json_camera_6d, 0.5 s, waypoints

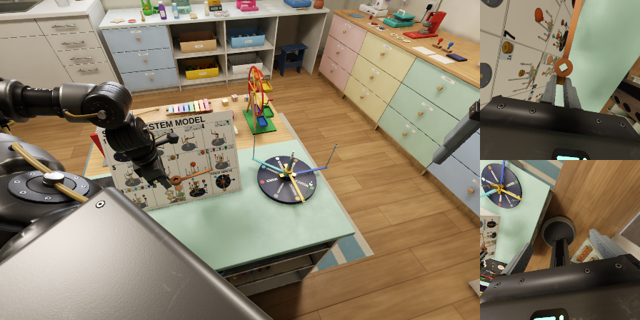R 327 18 269, 0 67 74, 81 44 -39, 110. L -228 68 662, 16 61 78, 42 67 -61, 15. Base. Head 36 48. Camera 683, 0 -67 -74
{"right": {"position": [0.327, 0.018, 0.269], "rotation": [0.588, -0.602, 0.539, 0.809, 0.437, -0.394], "gripper": 0.110}, "left": {"position": [-0.228, 0.068, 0.662], "rotation": [0.896, -0.419, 0.148, 0.415, 0.671, -0.614], "gripper": 0.015}, "base": [0.000, 0.000, 0.000], "head": [0.629, 0.839]}

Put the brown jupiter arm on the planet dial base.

{"right": {"position": [0.328, 0.018, 0.269], "rotation": [0.588, -0.602, 0.540, 0.809, 0.438, -0.393], "gripper": 0.110}, "left": {"position": [-0.052, 0.004, 0.656], "rotation": [0.865, -0.466, 0.188, 0.479, 0.652, -0.588], "gripper": 0.007}, "base": [0.000, 0.000, 0.000], "head": [0.628, 0.838]}
